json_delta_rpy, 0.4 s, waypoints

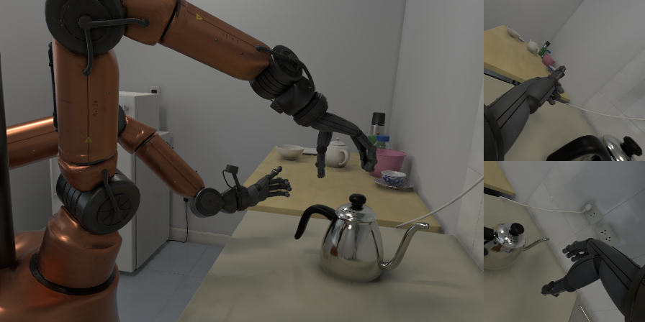R 150 -598 263, 7 -19 -98, 30 -93 20, 71, tips 13 -3 105, 18 81 105, 3 81 105, -11 81 102. L 382 -486 146, -4 -100 8, -100 4 -1, 0, tips 54 -80 67, 20 -68 88, 4 -70 93, -11 -66 89. Camera -574 -560 419, 96 20 -21, 22 -97 5

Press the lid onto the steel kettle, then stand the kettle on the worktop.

{"done": true}
